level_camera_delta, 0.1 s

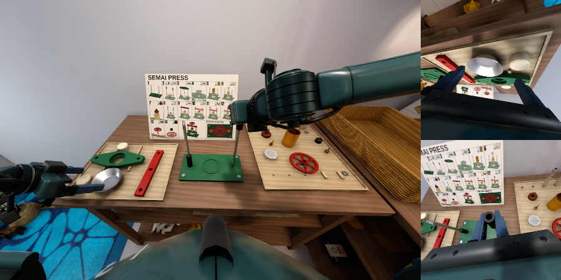R 88 224 349, -13 64 76, 98 -1 18, 18. L -391 393 252, 30 80 53, -86 -1 51, 110. Base. Head 2 42. Camera 465, 0 67 74, 100 0 0

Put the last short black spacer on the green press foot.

R500541500500500500483 L500500500
